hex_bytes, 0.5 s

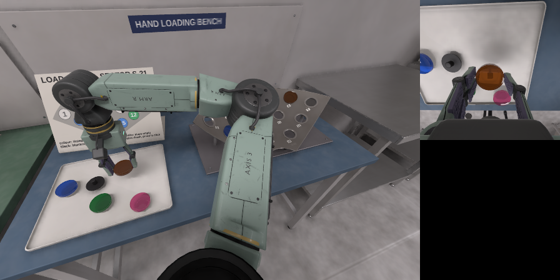R -275 397 321, -2 100 1, 96 2 28, 56. Base. Head 0 42. Camera 1336, 0 67 74, 100 0 0

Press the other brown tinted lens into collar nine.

7DEDBA43E8A390D8F99BB800800800800800
